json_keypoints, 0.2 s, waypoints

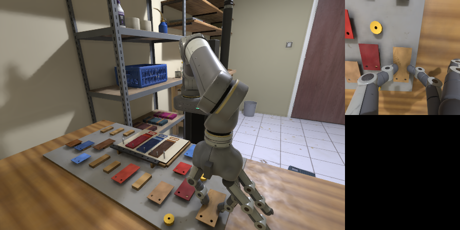R 690 366 46, 0 0 -100, -1 100 0, 22, tips 0 -23 176, 30 121 160, 0 22 179, -30 125 157. Base. Camera 1014 457 408, -79 -51 -35, -53 85 -3
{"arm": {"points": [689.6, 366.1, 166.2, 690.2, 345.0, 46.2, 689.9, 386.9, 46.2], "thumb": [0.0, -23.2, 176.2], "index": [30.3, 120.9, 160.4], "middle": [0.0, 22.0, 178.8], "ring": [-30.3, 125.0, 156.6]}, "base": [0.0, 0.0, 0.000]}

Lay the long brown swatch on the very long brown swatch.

{"arm": {"points": [689.7, 366.2, 168.0, 690.2, 352.7, 48.0, 690.0, 379.6, 48.0], "thumb": [0.0, -17.2, 175.2], "index": [30.3, 124.3, 157.2], "middle": [0.0, 21.7, 178.3], "ring": [-30.3, 124.9, 156.9]}, "base": [0.2, 0.0, 0.000]}
